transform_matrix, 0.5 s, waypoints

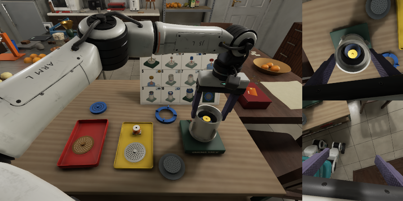R 300 -322 404, 0 0 -100, 0 -100 0, 128. L 545 12 141, 0 0 -100, -35 94 0, 92. Base. Head 27 41. Camera 145 38 509, 67 34 -65, 45 -89 0
right matrix: 1.000 0.000 0.001 0.300 0.000 -1.000 0.000 -0.322 0.001 0.000 -1.000 0.404; gripper: 0.128
left matrix: -0.936 -0.353 0.001 0.545 -0.353 0.936 0.000 0.012 -0.001 -0.001 -1.000 0.141; gripper: 0.092
base: 0.000 0.000 0.000
head: 0.470 0.714

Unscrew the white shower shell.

right matrix: 1.000 0.000 0.000 0.300 0.000 -1.000 0.000 -0.322 0.000 0.000 -1.000 0.404
left matrix: -0.028 -1.000 0.001 0.545 -1.000 0.028 0.001 0.012 -0.001 -0.001 -1.000 0.141; gripper: 0.082
